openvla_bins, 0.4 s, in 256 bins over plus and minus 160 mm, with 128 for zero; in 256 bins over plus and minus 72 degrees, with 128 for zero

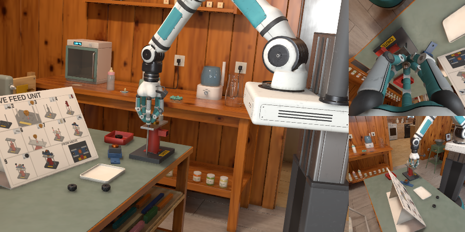R -100 11 1733, -8 97 22, -94 -14 31, 13, tips 0 -16 146, 13 -4 146, 7 11 146, -9 12 146, -15 -5 146. Camera 565, 8 -97 -22

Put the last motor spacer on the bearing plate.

128 136 130 128 128 128 0 128 122 131 135 124 133 132 135 134 124 135 134 120 126 134
